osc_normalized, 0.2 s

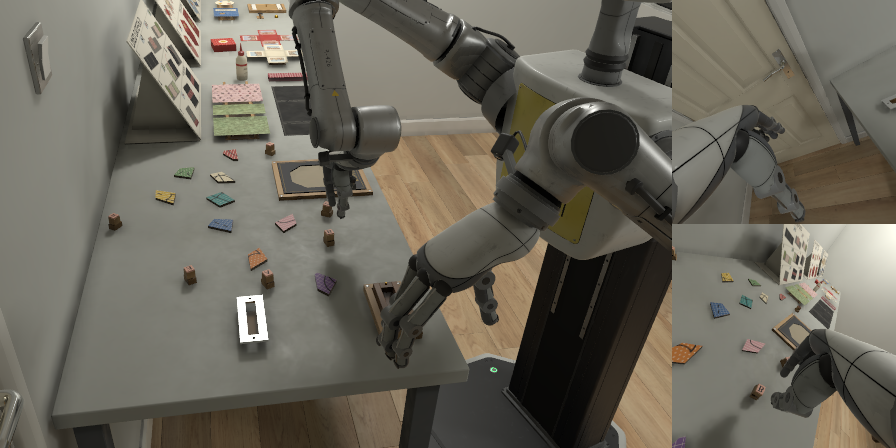R 420 -217 88, 0 0 -100, -7 -100 0, 14, tips 15 29 134, 16 72 135, 7 47 80, -11 43 71. L 551 308 264, 0 0 -100, -100 0 0, 104, tips 9 10 133, 25 -112 135, 6 -113 135, -11 -113 131. Base. Camera 875 701 705, -37 -75 -54, -91 42 4

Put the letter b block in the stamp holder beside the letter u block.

[0.020, -0.002, -0.053, 0.000, 0.000, 0.000, 0.72, 0.000, 0.000, 0.000, 0.000, 0.000, 0.000, 0.000, 0.000, 0.000, 0.000, 0.000, 0.000, 0.000, 0.000, 0.000, 0.000, 0.000, 0.000, -1.00, 0.000, 0.000, 0.000, 0.000, 0.000, 0.000, 0.000, 0.000, 0.000, 0.000, 0.000, 0.000, 0.000, 0.000, 0.000]
